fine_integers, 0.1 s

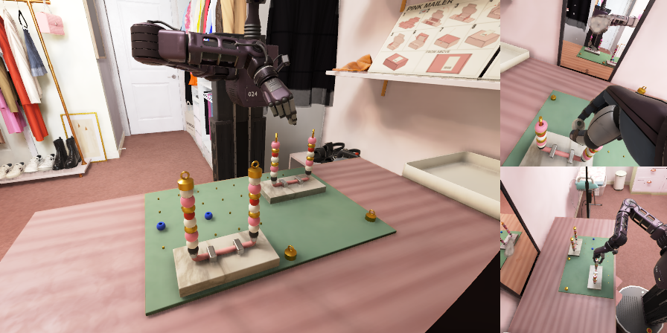R 457 -70 223, 8 40 -91, 98 -21 0, 8, tips 13 24 105, 14 52 106, 6 38 53, -9 36 47, -19 35 43. Base. Camera 993 -434 370, -83 38 -41, 41 91 1
45746,-6977,22340,-22027,-17823,-4744,848,1337,2364,10483,1354,5155,10568,561,3790,5315,-897,3633,4704,-1867,3479,4260,0,0,0

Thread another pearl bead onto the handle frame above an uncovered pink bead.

46576,-2281,21803,-21804,-17985,-4876,0,1464,3371,10182,1478,4206,10280,560,3792,5307,-913,3648,4689,-1820,3485,4338,-9,3,1
